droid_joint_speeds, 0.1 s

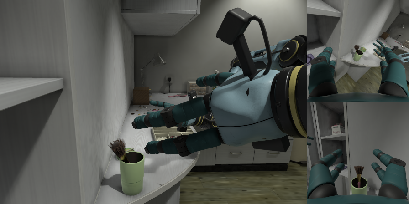R joints 17 88 -64 121 -103 -56 -103, 468 -270 239, 85 45 28, 47 -88 -2, 69, tips 19 -43 131, 19 43 131, -19 43 131, -19 -43 131. L joints 14 18 -12 137 -126 71 -83, 454 29 325, 53 -80 -28, -73 -60 32, 112, tips 19 66 131, 19 -66 131, -19 -66 131, -19 66 131. Torso joints 679. Camera 505 294 399, -3 -97 -22, -100 3 1

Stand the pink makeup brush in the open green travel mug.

done
